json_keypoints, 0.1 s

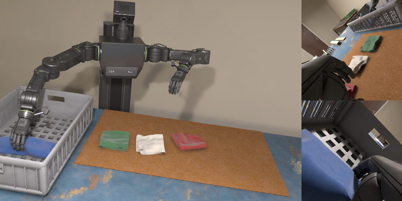R 705 -495 36, 10 -3 -99, 96 -26 11, 57, tips 15 -1 105, 17 70 106, 3 68 105, -11 69 102, -23 66 91. L 444 232 178, 13 -11 -99, -75 63 -17, 40, tips 13 -13 104, 18 -66 105, 3 -65 105, -11 -66 102, -23 -68 92. Base. Camera 1890 -299 807, -88 25 -41, 23 97 10
{"right": {"points": [692.7, -492.0, 155.3, 668.0, -485.6, 31.9, 742.1, -505.3, 40.1], "thumb": [15.4, -0.7, 104.7], "index": [17.3, 69.7, 105.5], "middle": [3.5, 68.5, 105.4], "ring": [-10.9, 69.0, 102.4], "little": [-23.5, 65.5, 91.3]}, "left": {"points": [429.1, 246.0, 295.7, 421.8, 251.2, 172.4, 467.1, 213.2, 182.7], "thumb": [12.7, -12.9, 104.4], "index": [18.0, -65.6, 105.0], "middle": [3.3, -65.4, 105.3], "ring": [-10.7, -66.3, 102.4], "little": [-23.2, -67.7, 91.8]}, "base": [0.0, 0.0, 0.000]}

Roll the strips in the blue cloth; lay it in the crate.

{"right": {"points": [692.5, -492.3, 153.6, 656.6, -482.8, 28.9, 753.2, -508.6, 39.7], "thumb": [13.4, -19.6, 98.7], "index": [17.3, 95.7, 99.5], "middle": [3.5, 100.5, 98.4], "ring": [-9.9, 97.1, 96.4], "little": [-27.5, 97.5, 78.3]}, "left": {"points": [429.1, 245.8, 295.8, 421.8, 251.1, 172.4, 467.0, 213.0, 182.7], "thumb": [12.7, -13.0, 104.4], "index": [17.8, -65.1, 105.8], "middle": [3.4, -65.8, 105.1], "ring": [-10.1, -66.5, 101.8], "little": [-22.9, -67.7, 91.9]}}
